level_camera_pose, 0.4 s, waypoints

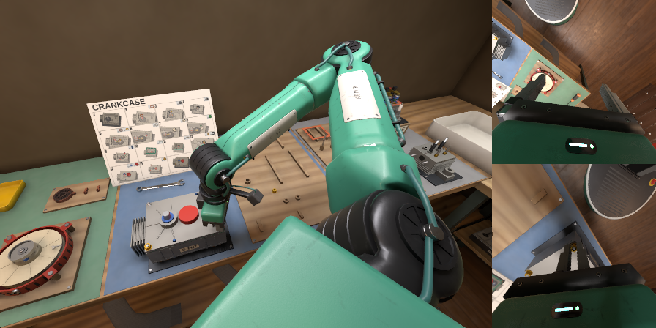R -65 497 310, 0 100 0, -11 0 -99, 12. L -517 170 -49, 0 100 0, -66 0 -75, 110. Base. Head -49 42. Camera 598, 0 68 74, 100 0 0
R484624327500600500489500401012 L371542238500600500434500425110 B500500500 E500500

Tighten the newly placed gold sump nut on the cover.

R484624327500600500443500418000 E501500
